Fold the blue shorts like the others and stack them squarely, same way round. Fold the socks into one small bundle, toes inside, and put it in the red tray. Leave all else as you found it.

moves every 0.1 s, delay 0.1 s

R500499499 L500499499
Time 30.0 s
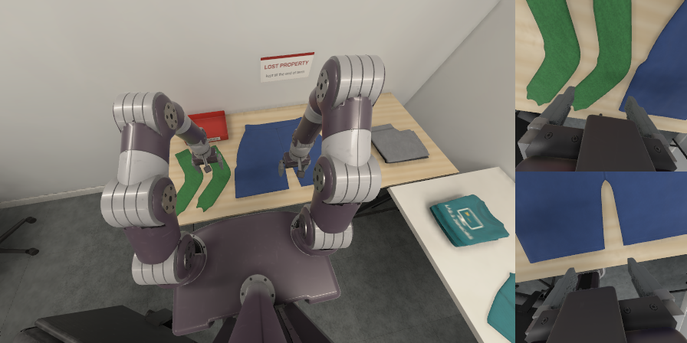C562 R538673342500600499598500518094e538550318 L444680351500600500598500518094e445564314

B501501497
B503505488
B506510475
B509514463
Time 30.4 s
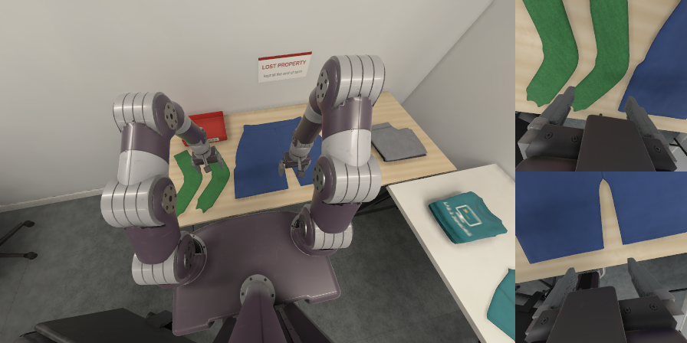C562 R538673342500600499598500518094e538550319 L444680351500600500598500518094e444564314

B512518453
B514522443
B517525435
B518527430
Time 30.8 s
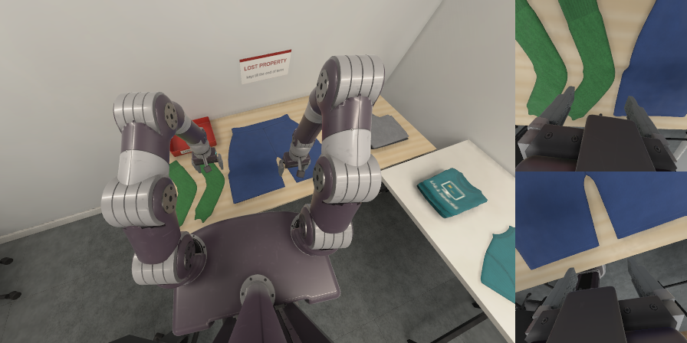C562 R538673342500600499598500518094e538550319 L444680351500600500598500518094e445564312

B519528427
B520528424
B520528425
B519528428
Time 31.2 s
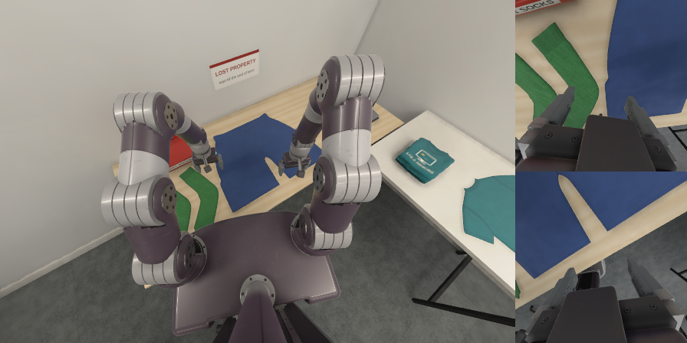C562 R538673342500600499598500518094e538550319 L444680351500600500598500518094e445564312

B518526432
B516523438
B513520447
B510517457
